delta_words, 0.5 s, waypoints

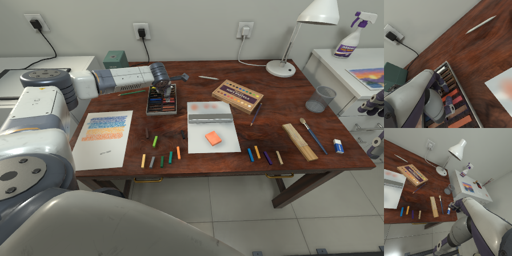R 337 244 196, 0 100 0, 47 0 88, 96, tips 15 -12 123, 21 106 124, 4 106 125, -13 107 122, -28 104 102. L -118 560 639, 1 100 -4, 8 -4 -100, 4, tips 17 -32 106, 18 -58 108, 7 -44 66, -10 -42 59, -22 -41 54. Base. Camera 1324, 0 78 63, 100 0 0

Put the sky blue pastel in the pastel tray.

L right 71 up 37 near 58 tipaway 1 cw 19 tipright 1 open 1t500501500i500497500m500501506r500499503l501502504 B500500500
